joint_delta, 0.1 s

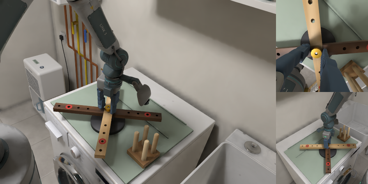R joints 10 33 118 0 29 156, 499 -85 92, 0 0 -100, 23 -97 0, 37. Torso joints 255. Camera -26 -540 716, 67 43 -60, 60 -79 10

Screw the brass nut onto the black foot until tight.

R499505489501507305506
